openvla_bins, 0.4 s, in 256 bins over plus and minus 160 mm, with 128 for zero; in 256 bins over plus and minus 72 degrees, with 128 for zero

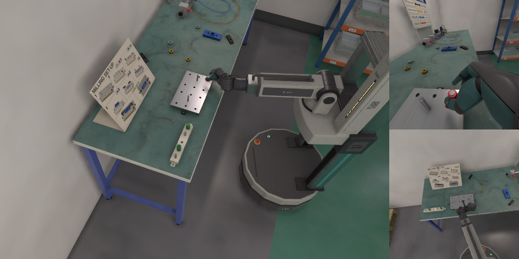R 87 -320 1849, -66 8 74, 49 -71 51, 17, tips 15 22 122, 15 73 123, 6 37 87, -9 32 79, -18 32 70. Base. Camera 1415, 7 -55 -83

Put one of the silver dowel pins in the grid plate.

126 136 109 128 126 126 25 128 132 128 128 123 128 128 128 128 128 128 128 128 128 128 128 128 128
